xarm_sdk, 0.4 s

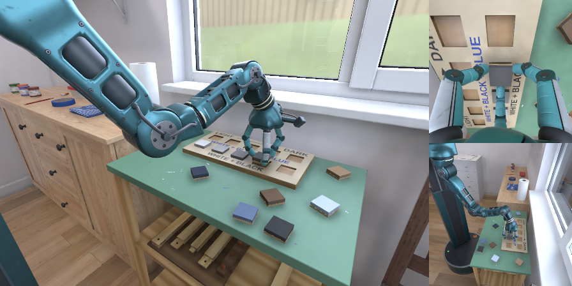R 537 226 802, 0 0 -100, -98 -21 0, 47, tips 0 -32 153, 29 17 152, -26 15 152. Base. Camera 275 -314 1107, 19 89 -41, 98 -22 -1
arm.set_servo_cartesian([537.2, 226.2, 802.1, -180.0, -0.1, -78.1])
arm.set_gripper_position(271)
arm.move_thumb(0.0, -32.2, 152.7)
arm.move_index(28.7, 16.5, 152.5)
arm.move_middle(-26.2, 15.1, 151.5)
base.move(0.0, 0.0, 0.0)

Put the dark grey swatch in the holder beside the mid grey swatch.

arm.set_servo_cartesian([537.3, 226.7, 793.0, -180.0, -0.1, -77.6])
arm.set_gripper_position(186)
arm.move_thumb(0.0, -27.1, 151.4)
arm.move_index(23.7, 11.5, 150.5)
arm.move_middle(-23.8, 13.0, 150.8)
base.move(-0.2, 0.0, 0.0)
